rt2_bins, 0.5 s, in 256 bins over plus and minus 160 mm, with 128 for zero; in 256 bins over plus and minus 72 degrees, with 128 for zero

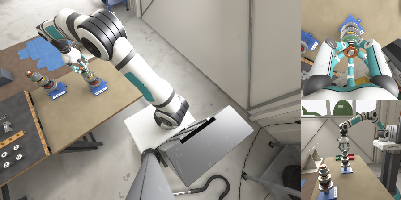R 640 288 1052, 0 0 -100, -100 8 0, 33, tips 0 -24 146, 23 -7 145, 15 20 145, -15 19 146, -23 -7 146. Base. Camera -9 158 1644, 32 -21 -92, -53 -85 0

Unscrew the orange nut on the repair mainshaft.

0 128 128 130 128 128 140 196 128 114 135 144 122 137 139 144 137 117 144 138 110 124 138 128 128 128
